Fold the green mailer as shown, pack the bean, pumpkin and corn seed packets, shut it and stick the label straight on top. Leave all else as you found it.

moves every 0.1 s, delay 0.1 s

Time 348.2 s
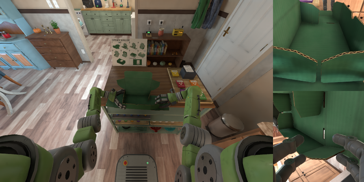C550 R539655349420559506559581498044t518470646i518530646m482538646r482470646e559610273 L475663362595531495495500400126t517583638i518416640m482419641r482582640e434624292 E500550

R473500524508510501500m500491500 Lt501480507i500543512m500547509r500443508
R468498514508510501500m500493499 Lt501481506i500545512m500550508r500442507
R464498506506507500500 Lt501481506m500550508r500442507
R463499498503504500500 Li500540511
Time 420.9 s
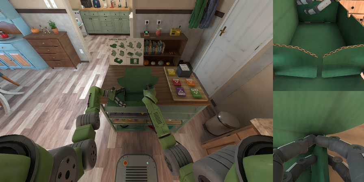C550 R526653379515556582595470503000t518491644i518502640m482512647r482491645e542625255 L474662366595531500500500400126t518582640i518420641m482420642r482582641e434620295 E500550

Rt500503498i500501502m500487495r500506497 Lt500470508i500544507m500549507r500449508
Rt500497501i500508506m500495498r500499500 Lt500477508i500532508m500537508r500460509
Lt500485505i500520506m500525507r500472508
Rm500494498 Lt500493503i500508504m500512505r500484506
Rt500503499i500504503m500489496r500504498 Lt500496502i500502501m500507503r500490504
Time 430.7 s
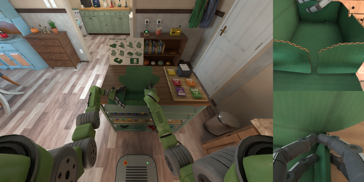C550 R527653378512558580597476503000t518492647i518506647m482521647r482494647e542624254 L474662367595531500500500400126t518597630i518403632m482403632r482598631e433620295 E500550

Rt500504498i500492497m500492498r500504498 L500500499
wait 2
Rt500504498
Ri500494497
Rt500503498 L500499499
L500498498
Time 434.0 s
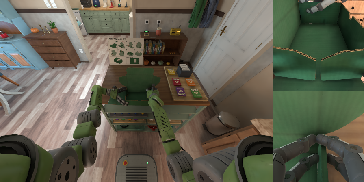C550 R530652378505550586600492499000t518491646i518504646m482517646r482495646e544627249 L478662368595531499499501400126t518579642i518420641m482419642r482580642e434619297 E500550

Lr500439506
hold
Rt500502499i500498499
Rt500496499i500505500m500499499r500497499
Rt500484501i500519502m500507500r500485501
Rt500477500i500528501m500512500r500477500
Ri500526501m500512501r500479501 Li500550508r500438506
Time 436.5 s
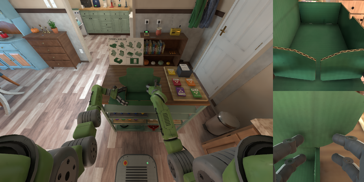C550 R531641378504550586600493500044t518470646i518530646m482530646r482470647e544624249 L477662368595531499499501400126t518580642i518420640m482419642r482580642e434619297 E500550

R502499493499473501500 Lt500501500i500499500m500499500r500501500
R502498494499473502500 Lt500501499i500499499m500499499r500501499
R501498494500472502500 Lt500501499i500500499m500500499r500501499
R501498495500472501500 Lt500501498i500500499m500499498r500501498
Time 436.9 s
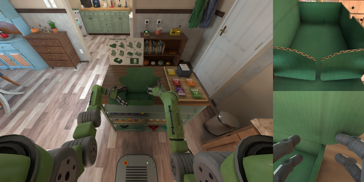C550 R531641376473552581594495535055t518464646i518536646m482536646r482465647e546623248 L477662368595531499499501400126t518582641i518416639m482416641r482584641e434619297 E500550

R501498494499472501500
R501498494499472501500 Lt500504498i500494497
R500499494499472502500 L500499499t500497503i500504503m500510505r500490505
R500499495499472502500 Lt500484507i500522509m500528510r500472510
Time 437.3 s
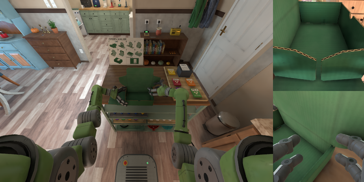C550 R530641373444552564574496568056t518464646i518536646m482536646r482464647e549622256 L477662368595531499499500400126t518585638i518413637m482416639r482584639e434619297 E500550

R501498495499472501500 Lt500470510i500544511m500548510r500452510
R501498495499472501500 Lm500547509
R500499495499472501500 Lt500482506i500525508m500534509r500467509
R499500495498472501500 Lt500489505i500514506m500523508r500476508
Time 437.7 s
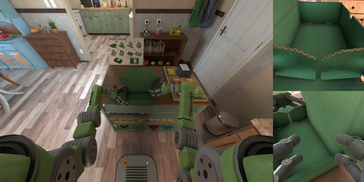C550 R529640370422551538543498590056t518464646i518536646m482536646r482464647e555618271 L477662368595531499499500400126t518580642i518420640m482420642r482581641e434619297 E500550

R499501496499474500500 Lt500494503i500506503m500515506r500484506
R498503496499476500500 Lt500497501i500502501m500510504r500490504
R496511496499482500500 Lt500499500i500499500m500506503r500494503
R494517497499489500500 Lt500501499i500498499m500504502r500496502
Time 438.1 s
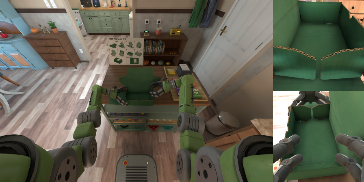C550 R528642368414550507508500600056t518464646i518536646m482536646r482464647e560610287 L477662368595531499499500400126t518581641i518417639m482418641r482581641e434619297 E500550

R495516498 Lt500502499i500497498m500502501r500498501
R498510498500499500500 Lt500503499i500497498m500501501r500499501
R500509498 Li500497498m500501500r500500501
R501511498 Lt500503499i500499501m500496498r500504498
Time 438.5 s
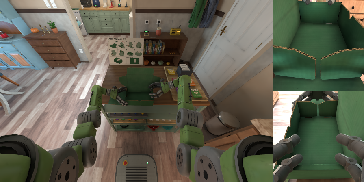C550 R527646368413550502502500600056t518464646i518536646m482536646r482464647e560609293 L477662368595531499499501400126t519584640i518414638m482417641r482583641e434619297 E500550

R501511498 Lr500505497
Lm500496498r500504498
Lm500499499r500501499
hold
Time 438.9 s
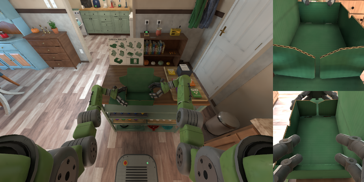C550 R527647369414550502502500600056t518464646i518536646m482536646r482464647e561609294 L478662369595531499499501400126t519586639i518413638m482413639r482587639e434619298 E500550

Rm500501501 Lm500501500
hold
L501500501
hold
hold
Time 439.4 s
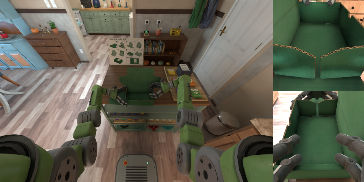C550 R527647369414551502502500600056t518464646i518536646m482536647r482464646e561609294 L478662369595531499499501400126t519587639i518413639m482414639r482586639e434619298 E500550

hold
hold
R501514497
R501515497m500502500r500501500
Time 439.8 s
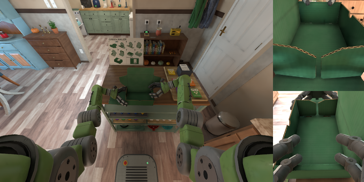C550 R527647369414551502502500600056t518464646i518536646m482535647r482464646e561609294 L478662369595531499499501400126t519587639i518413639m482414639r482586639e434619298 E500550

R502507497
R503498497 L502500501
R504489498
R504482499
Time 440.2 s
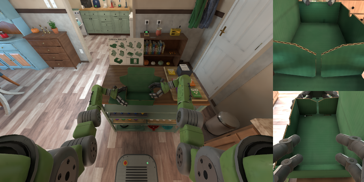C550 R527646368414551501502500600056t518464646i518536646m482537647r482465646e561608294 L478662369595531499499501400126t519587639i518413639m482414639r482586639e434619298 E500550

R502484498m500499500
hold
hold
R500499499r500499500
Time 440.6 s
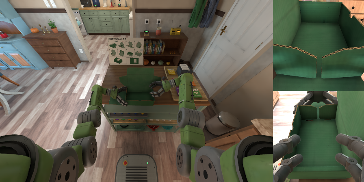C550 R528642367414550501502500600056t518464646i518536646m482537647r482465646e560606292 L478662368595531499499501400126t519587639i518413639m482414639r482586639e434619297 E500550

hold
hold
R518495500498501501500t500505500i500495500m500495500r500505500 Lt500494503i500505503m500504503r500496503
R535490500495502503500e519490512 Lm500509506r500491506e500498502
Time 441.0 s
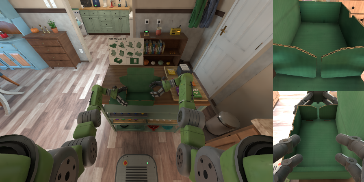C550 R528642367413550501502500600056t518464646i518536646m482536647r482464646e561606292 L478662368595531499499500400126t519587639i518413639m482414639r482586639e434619297 E500550

R536489503489505506500t500505500m500495500 Lt500495503i500505503
R526494505484507509500t500505500i500495500m500495500r500505500 Lt500503499i500499500m500504503r500499501
R517495507480508511500t500505500i500495500m500495500r500505500 Lt500496502i500511505m500510504r500490504
R513496507478509512500t500505500m500495500r500505500 Lt500480507i500535510m500533509r500467509
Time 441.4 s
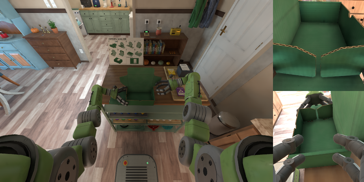C550 R540638369410543500507515599045t518470647i518531646m482531647r482469646e568601298 L477662369595531499499500400126t519583641i518415640m482418642r482582642e434618297 E500550

R510496507478510512500t500505500i500496500m500495500r500505500 Lt500464509i500557509m500557507r500442508
R509497507478510512500t500505500i500496500m500495500r500505500 Lt500461508i500561506m500563504r500435505
R509497507478510512500t500505500i500496500m500495500r500505500 Li500559506m500563504r500435505
R510496507478510512500t500505500i500496500m500495500r500505500
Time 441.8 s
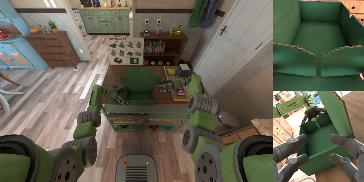C550 R545636372404527501514546587033t518476647i518525646m482525647r482475646e575596304 L478662368595531499499501400126t519580642i518420642m482421643r482581643e434618297 E500550

R509496507478510512500t500505500i500496500m500495500r500505500
R508496507478510512500t500505500i500496500m500495500r500505500
R508497506478510512500t500505500i500496500m500495500r500505500
R509497506479510512500t500505500i500496500m500495500r500505500
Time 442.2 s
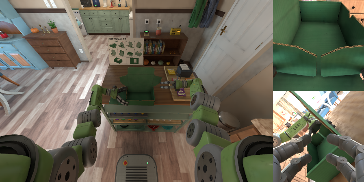C550 R549635376401511509514574566022t518483646i518520646m482519647r482481646e579596307 L477662368595531499499500400126t519580642i518421642m482421643r482580643e434618297 E500550

R509496506479510512500t500505500i500496500m500495500r500505500
R508496506478510512500t500505500i500496500m500495500r500505500 Lt500464508i500556507m500560505r500439506
R508496506478510512500t500505500i500496500m500495500r500505500 Li500554507m500559505r500440506
R508496506478510512500t500505500i500496500m500494500r500505500
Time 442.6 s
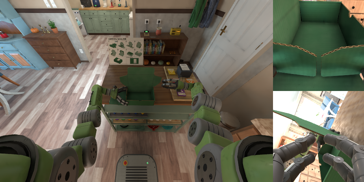C550 R553633380402498521507592538011t518489646i518516646m482514647r482487647e581598306 L477662368595531499499500400126t519580642i518421642m482421643r482580643e434618297 E500550

R508495506478510513500t500505500i500496500m500494500r500505500 Lt500466508i500552508m500557506r500442507
R507496505480510512500t500504500i500496500m500494500r500505500 Li500551508m500556506
R504497503487506508500i500496500m500495499r500505500 Lt500467508
Ri500496500 Li500550508
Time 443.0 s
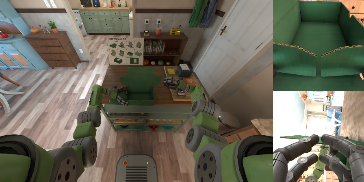C550 R556632384407490536493599508001t518495647i518511646m482507647r482492647e580603300 L477662368595531499499501400126t519580642i518420642m482421643r482580643e434618297 E500550

Ri500496500m500497499 Lr500443507
Ri500495500
Ri500497500m500498499
Rt500510495i500487494m500485493r500515493e492535487
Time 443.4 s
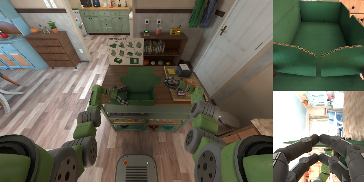C550 R557632384408489538490599504000t518495647i518508647m482507647r482493647e580604300 L477662368595531499499501400126t519580642i518420642m482421643r482581642e434618297 E500550

R498498498t500505498i500495497m500493497r500508497
Rr500507497
hold
Rm500494497r500506497e492535487
Re492535487
Rt500503498i500496498m500494497e492535487
Rr500505497
hold
R490499499500501500500m500495498e491512493
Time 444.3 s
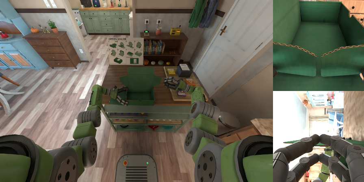C550 R557631384408489538490599504000t518496646i518508646m482506647r482494647e579604300 L477662368595531499499501400126t519580642i518420642m482421643r482581642e434618297 E500550

R473499502500502500500e478524485
R464501497500505500500r500505498e470535472 Li500549508r500442507
R469500486500509500500
R478501474500511500500
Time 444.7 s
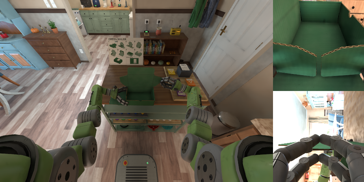C550 R548632385409490541491599504000t518496646i518508646m482506647r482494646e572613293 L477662368595531499499501400126t519580642i518420642m482421643r482581642e434618297 E500550

R484501468501512501500t500502499m500496498
R485503467501510501500t500515492i500479488m500478487r500522487
R482505468500508501500t500527483i500463474m500462472r500538472
R477504474500504501500t500533476i500456464m500456461r500545461 Lm500558506r500440506
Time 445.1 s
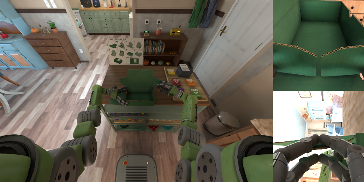C550 R541633374417490555492600506000t518496646i518507646m482506646r482494646e560623272 L477662368595531498498501400126t519580642i518420642m482421643r482581643e434618298 E500550

R472503482501502501500m500456462r500544462
R469500492501502501500i500457465
R467496502500504500500m500456463r500544463
R469494511500508500500i500457465
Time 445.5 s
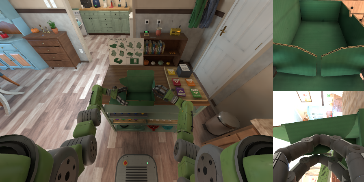C550 R531634367420490560492599506000t518498645i518507645m482505645r482496645e553626259 L477662369595531498498501400126t519580642i518420642m482421643r482581643e434618298 E500550

R472494518500512500500
R476495522500514501500
R481496524501515501500
R486499524500514500500t500529479i500460469m500459467r500541467
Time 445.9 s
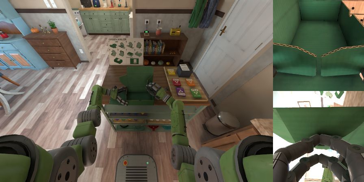C550 R520632374430490571493600507000t518498645i518507645m482505645r482496645e549626255 L478662369595531499499500400126t519580642i518420642m482421643r482580643e434618298 E500550

R489500524500513500500t500523484i500467477m500466475r500534475
R492500519500510500500t500516489i500475485m500474483r500526483
Rt500510493i500484491m500483490r500517490
R499499503t500503497i500495497m500493496r500508496
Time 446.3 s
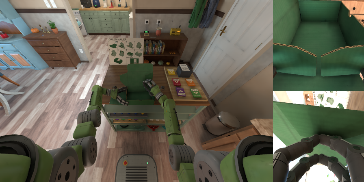C550 R515632384443490582494599508000t518497645i518506645m482505645r482495645e547627256 L478662369595531500500500400126t519580642i518420642m482421643r482580643e434619297 E500550

Rt500499500i500502501m500499499r500501499 Lt499466508i500550508m500560506r500439506
Ri500502501m500499499
R504499491500496500500t500495501i500506502m500503500r500497500
R511499476500488500500t500477503i500523505m500521503r500478503
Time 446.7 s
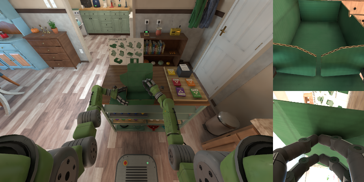C550 R515632385444490582494599508000t518494646i518507644m482507646r482494646e546627257 L478662369595531501501500400126t519580642i518420642m482420643r482580643e434619297 E500550

R520500465500481500500t500463503i500542504m500542503r500457503
R528501462500479500500t500458499i500544501m500545500r500455500 L500499498500502500500m500559506
R537502468500479500500i500536497m500531498r500469498
R547503478500481500500t500486498i500524495m500514497r500486497
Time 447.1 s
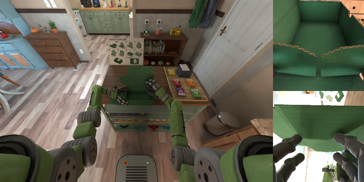C550 R522632373429490569493600507065t518459649i518540649m482541649r482459649e549626255 L478662369595531500499500400126t518580642i518420642m482421643r482580643e434618297 E500550

R547502488500484497500t500497500i500508498m500504499r500496499 L501500499
R537501495499489490500i500497500
R523500497497493483500t500501500i500493501m500499500r500501500
R512500496496495477500i500494501
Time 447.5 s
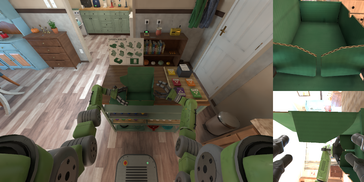C550 R538633366415494553497600505097t518446647i518559646m482554647r482446647e557625264 L477662369595531499499500400126t518580642i518420642m482421643r482580643e434618298 E500550

R505500495496496473500t500501500
R502500495496497472500i500498500m500499500r500501500
R501501495496498471500
R500501495496498471500t500501500i500498500m500499500r500501500
